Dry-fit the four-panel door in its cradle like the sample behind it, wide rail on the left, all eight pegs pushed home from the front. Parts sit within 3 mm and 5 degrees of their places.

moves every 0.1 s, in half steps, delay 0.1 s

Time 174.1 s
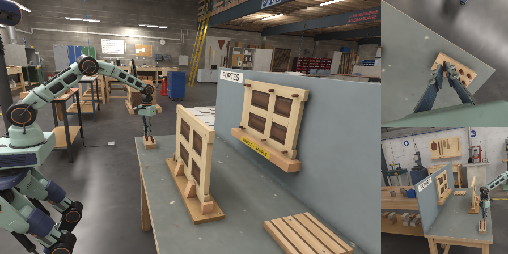C517 R435616581500600500411500545012e372511529

hold
R499484476503500492500
R498468450508498481500
R500456428514496466500
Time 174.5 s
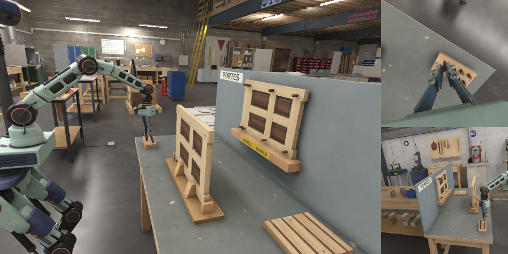C517 R435614578504600502411503545012e368503524

R504456415519492454500
R509454406518488448500
R515450400514484446500
R521448399508480447500
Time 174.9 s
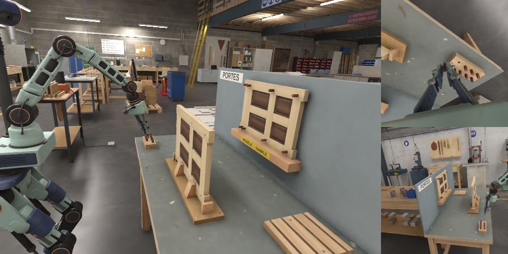C517 R437603559538591517413528540012e348485507

R527446400504480447500
R535444405500480448500
R544438408496480448500
R549434414492480447500
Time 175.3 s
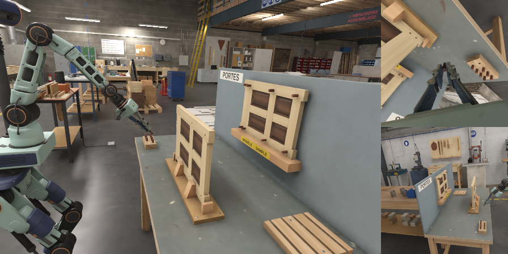C517 R444591537567569529425560529012e338479496

R553432419488482445500e503500475
R560430429485486443500e520506480
R565432438483490442500
R567434452481494440500
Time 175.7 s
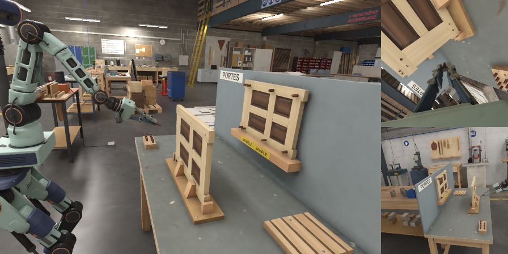C517 R456576521585540534453587514012e341480492

R564438462481500442500
R548452476484504447500
R529468487487504457500
R514486496493504475500
